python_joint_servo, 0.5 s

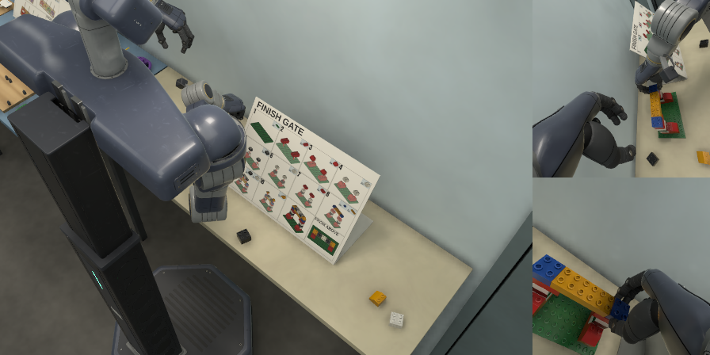R joints -66 23 15 81 -34 -78 49, 416 123 121, 1 0 -100, 100 2 1, 26, tips 15 26 124, 24 66 125, 6 67 125, -10 43 56, -22 42 51. L joints 76 54 -55 101 86 -101 -46, 405 319 311, 0 0 -100, -50 87 0, 42, tips 15 -18 125, 24 -75 125, 6 -75 125, -10 -41 66, -21 -39 59. Torso joints 684. Base. Camera -324 -727 1328, 44 41 -80, 68 -73 -1
right.servo_j([-1.156, 0.398, 0.269, 1.417, -0.598, -1.357, 0.856])
right.gripper.move(0.026)
right.move_thumb(0.015, 0.026, 0.124)
right.move_index(0.024, 0.066, 0.125)
right.move_middle(0.006, 0.067, 0.125)
right.move_ring(-0.010, 0.043, 0.056)
right.move_little(-0.022, 0.042, 0.051)
left.servo_j([1.333, 0.948, -0.959, 1.758, 1.493, -1.769, -0.808])
left.gripper.move(0.042)
left.move_thumb(0.015, -0.018, 0.125)
left.move_index(0.024, -0.075, 0.125)
left.move_middle(0.006, -0.075, 0.125)
left.move_ring(-0.010, -0.041, 0.066)
left.move_little(-0.021, -0.039, 0.059)
torso.move(0.684)
base.move(0.000, 0.000, 0.000)

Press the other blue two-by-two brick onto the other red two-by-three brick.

right.servo_j([-1.153, 0.389, 0.268, 1.391, -0.598, -1.329, 0.872])
right.gripper.move(0.011)
right.move_thumb(0.019, 0.058, 0.112)
right.move_index(0.022, 0.049, 0.119)
right.move_middle(0.005, 0.052, 0.119)
right.move_little(-0.021, 0.042, 0.051)
left.servo_j([1.330, 0.949, -0.959, 1.752, 1.492, -1.768, -0.809])
left.move_index(0.024, -0.076, 0.125)
left.move_middle(0.006, -0.076, 0.125)
left.move_ring(-0.010, -0.040, 0.065)
